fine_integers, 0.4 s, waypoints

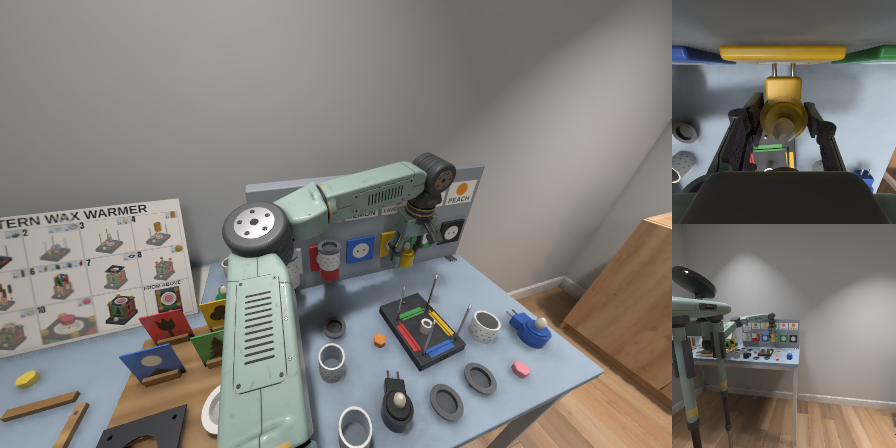R 651 -359 111, 14 0 -99, -1 -100 -1, 50. Base. Camera 242 -28 499, 82 -27 -51, -31 -95 0
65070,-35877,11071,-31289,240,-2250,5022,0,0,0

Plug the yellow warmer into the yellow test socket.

66267,-35942,11169,-31287,251,-2297,4077,2,-2,0
